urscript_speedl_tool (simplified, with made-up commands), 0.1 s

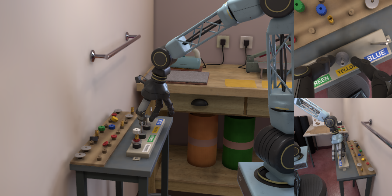R 3 550 1559, -23 96 18, 63 0 78, 35, tips 0 -30 176, 30 123 158, 0 28 178, -30 124 158. Camera 607, 0 28 96, 100 0 0

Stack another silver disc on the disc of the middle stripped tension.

speedl(in_tool([0.091, 0.022, -0.059, 0.00, 0.00, 0.00]), a=5)
rq_move(195)
set_thumb([0.000, 0.000, 0.000])
set_index([0.000, 0.000, 0.000])
set_middle([0.000, 0.000, 0.000])
set_ring([0.000, 0.000, 0.000])
